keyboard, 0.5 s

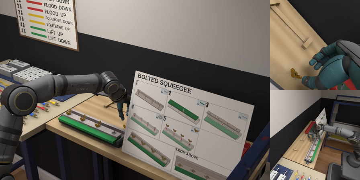R -49 716 1193, -1 100 0, 59 1 81, 24, tips 13 22 104, 18 58 105, 4 59 105. Base. Camera 784, -1 45 89, 100 2 0

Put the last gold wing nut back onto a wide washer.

> d1 f16 s1 thumb -1 -6 0 index 0 2 1 middle 0 0 1
